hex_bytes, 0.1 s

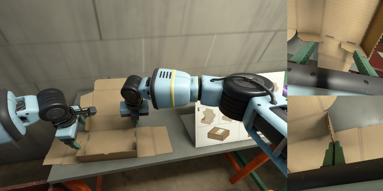R -38 475 382, -1 99 12, 100 0 9, 2. L -256 456 304, -1 98 20, 10 20 -97, 94. Base. Head -10 40. Camera 551, 0 64 77, 100 0 0

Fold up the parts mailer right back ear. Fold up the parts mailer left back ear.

7B980480E7FE8F87F5FF580080080080080080022D800800800800800
